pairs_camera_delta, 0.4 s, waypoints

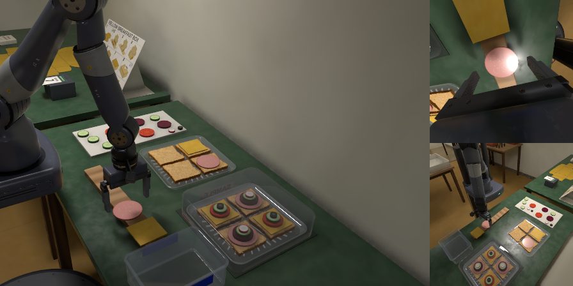R -249 162 1132, -7 86 51, -79 27 -55, 109. Base. Camera 1599, 6 -86 -51

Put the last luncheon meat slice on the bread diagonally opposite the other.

position x=+1 y=+21 z=+17 rotation rx=+0.0 ry=+0.4 rz=+0.3 | base forward=+0 left=+0 turn_left=+0.0
